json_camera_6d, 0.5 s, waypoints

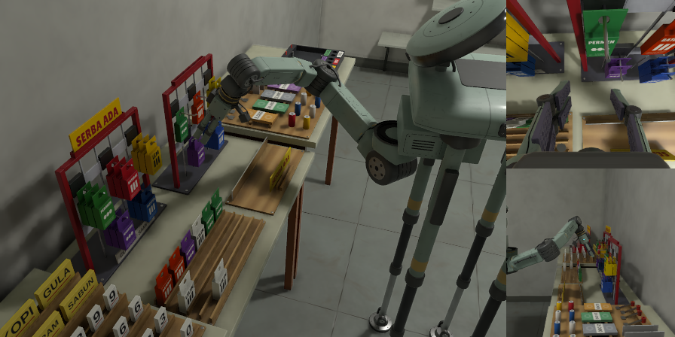R -138 -114 1380, -46 59 67, 38 -55 75, 61. Base. Camera 1729, 0 -81 -59
{"arm": {"position": [-0.138, -0.114, 1.380], "rotation": [-0.801, -0.599, -0.027, 0.383, -0.546, 0.745], "gripper": 0.061}, "base": [0.000, 0.000, 0.000]}

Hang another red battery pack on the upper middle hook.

{"arm": {"position": [-0.168, 0.026, 1.246], "rotation": [-0.754, -0.655, 0.050, 0.490, -0.511, 0.706], "gripper": 0.061}, "base": [0.000, 0.000, 0.000]}
